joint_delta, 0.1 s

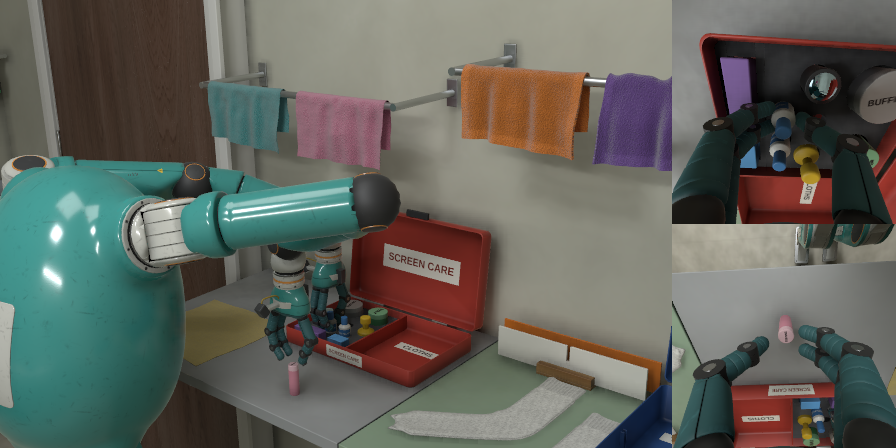R joints 92 81 -102 142 75 -64 -7, 278 -239 90, 0 0 -100, 0 100 0, 32, tips 0 -25 145, 12 24 147, -12 24 147. L joints 104 -5 -114 32 -54 67 51, 511 -127 46, 0 0 -100, 100 0 0, 20, tips 0 20 146, 12 -17 147, -12 -16 147. Torso joints 476. Base. Camera -788 -1342 846, 70 64 -31, 67 -74 -4

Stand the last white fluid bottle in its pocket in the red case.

R500500500500500500500501t500501500i500500500m500500500 L500500500501500500500505t500502500i500498500m500498500
